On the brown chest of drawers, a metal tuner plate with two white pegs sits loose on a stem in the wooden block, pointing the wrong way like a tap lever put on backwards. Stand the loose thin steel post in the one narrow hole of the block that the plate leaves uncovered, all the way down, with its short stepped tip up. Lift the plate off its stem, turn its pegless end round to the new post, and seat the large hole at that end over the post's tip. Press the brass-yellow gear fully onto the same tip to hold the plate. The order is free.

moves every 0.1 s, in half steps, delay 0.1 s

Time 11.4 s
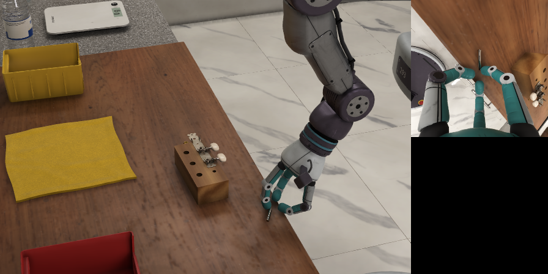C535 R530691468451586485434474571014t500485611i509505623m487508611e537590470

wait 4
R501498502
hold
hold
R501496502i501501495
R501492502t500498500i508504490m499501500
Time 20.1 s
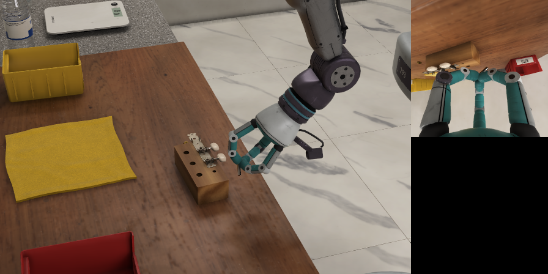C535 R514673474434574488471460413001t500492611i504502609m493504611e540575477

R473492525564438523500
R472496523567440524500
R475500524564444523500
R479510519556454521500
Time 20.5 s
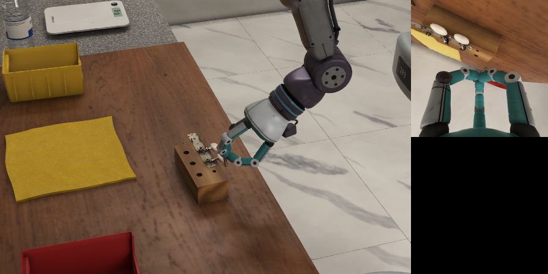C535 R507672479427567491522511403001t500492611i504502609m493504612e538578482

R483518514543464519500
R489522509529478514500
R495520507513490506500
R500512504504496502500t500503498m504497497
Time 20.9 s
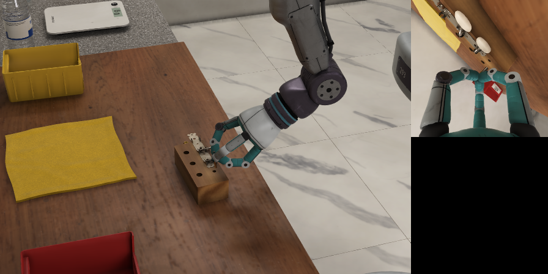C535 R505676481422562492536534413001t500492611i504502609m493504612e536584483

R501506502t500502498i499500499m503498497
R501504502500500500500
hold
hold
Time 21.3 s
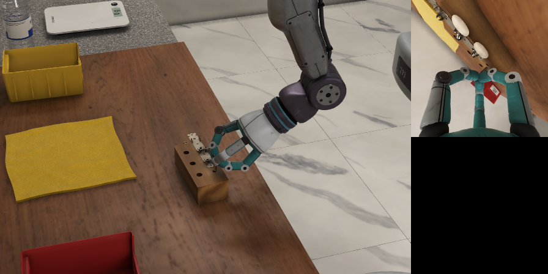C535 R505677481422562492537536414001t500492611i504502609m493504611e535587483

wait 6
R499500503503498501500
R499502503505496501500
R499504503505496501500
R499504503
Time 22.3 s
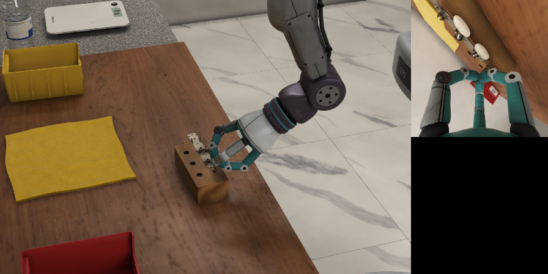C535 R504678481422562492538538416001t500492611i504503609m493504611e535587483

R499504503503498501500
hold
R502502503
hold
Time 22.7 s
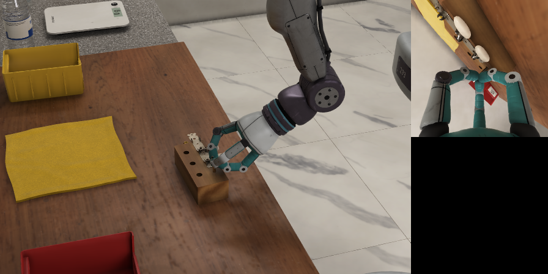C535 R504678481422562493539539417002t500491611i504503609m492504611e535588483

hold
Rt500502499i499500500m503498498
hold
R501500502
R501502502
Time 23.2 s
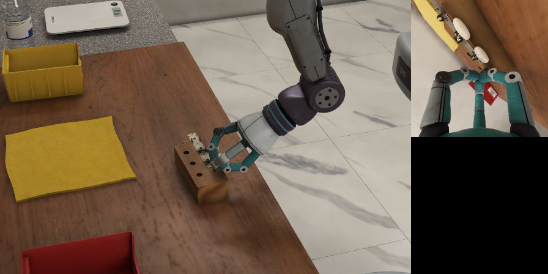C535 R504679481422562493539539417002t500491611i504503609m492504611e534588483

R501504502
R501506502
R500506500
R500504500
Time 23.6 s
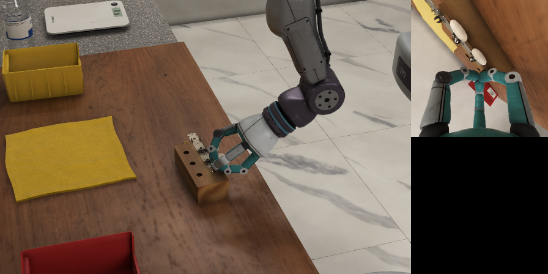C535 R504680481422562493539539417001t500491611i504502609m492504611e534589483

hold
hold
hold
R499502503t500501500m501499500
Rt500499500i501501500m499501500
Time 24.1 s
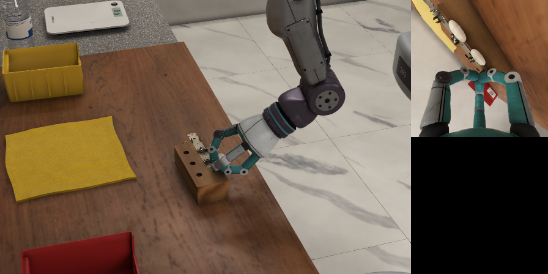C535 R504680481422562493539539417001t500491611i504502609m492504611e534590483

Rt500496500i503502500m497502500
R498502501t500496500i504502501m496502500
Ri504502501
Ri504502502
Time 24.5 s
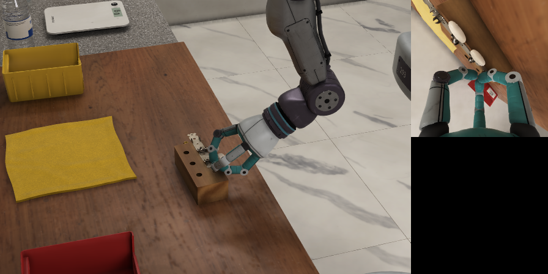C535 R504680481422562493539539417005t500488611i504502607m490506611e534590483

Ri505503502
hold
Ri505503503
hold
Ri505503504
hold
Rt500502500i505503505m502499500
R498496501t500506496i498499499m508495494
R499490503t500513491i489493492m517490486
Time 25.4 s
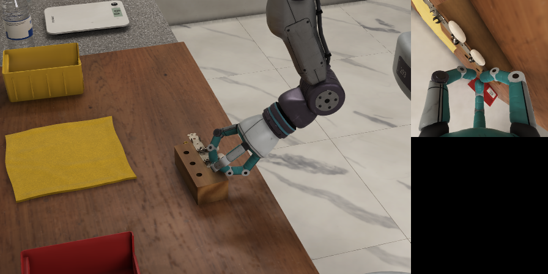C535 R504680481422562493539539417009t500487611i507504608m488507612e534590483

R499480505501500497500t500518485i480489480m522487476
R500470512505498493500t500514490i483490483m517490483
R499466522513494483500t500496504i504502504m497502504
R496468530523490475500t500496504i503502504
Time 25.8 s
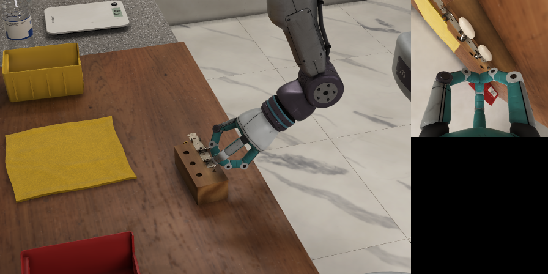C535 R504676482424564493540540418000t500494608i505503607m495503608e535584484

R491478537530482471500t500496503
R484488539534474471500
R481494539534470471500
R481498539531466473500
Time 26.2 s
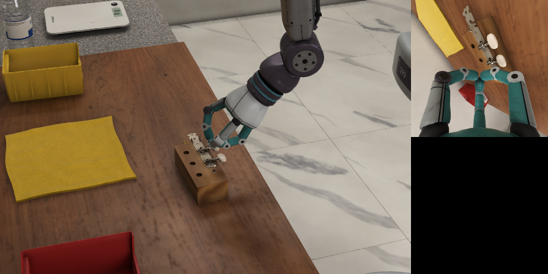C535 R502672490440580499561546436005t500491611i508505611m492504611e541569490

R481500539529464474500
R482500536524466474500
R486500529517474481500
R493500520509484488500
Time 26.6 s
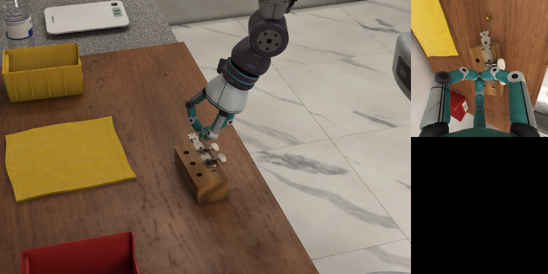C535 R499672496454589502581543460005t500490611i508505611m492505611e542567494

R497500511505492493500
hold
hold
hold
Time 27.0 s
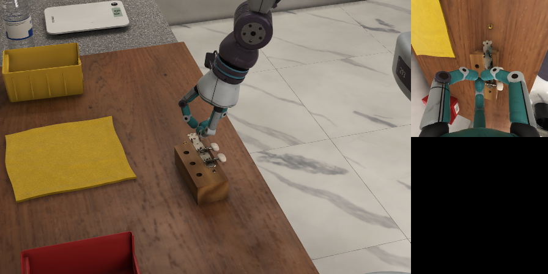C535 R498672499460592503586539468005t500490611i508505611m492505611e542567495

Ri504502506
Ri511506508
Ri511507507
Ri512507506
Ri509505505
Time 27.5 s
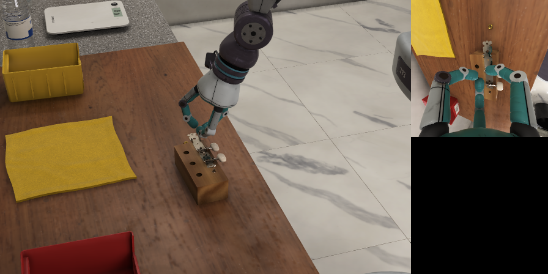C535 R498672499460592503586539468013t500490611i517510619m492505611e542567495

hold
hold
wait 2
R503506501
R504512502
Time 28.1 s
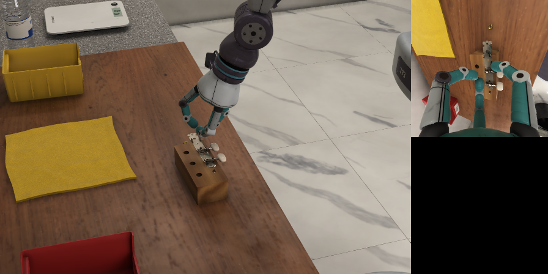C535 R498672499460592503586539468018t500490611i524514623m492505611e542567495

R504518502
R504520502
R504518502
R504514500
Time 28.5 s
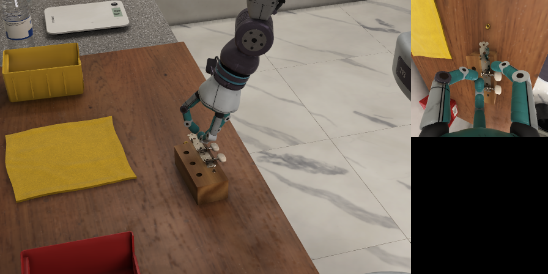C535 R498676499460592503586539468018t500490611i524514623m492505611e541570495

R508508498
R509502495498500501500
R511500491497506502500
R511498487494512501500
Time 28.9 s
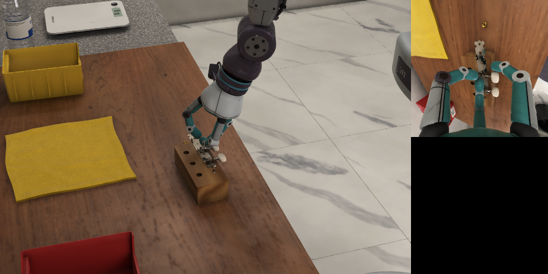C535 R500678498459591503586539467018t500490611i524514623m492505611e540571495

R508496486491514501500
R504494484491516501500
R502496483490518499500
R500496484488522500500
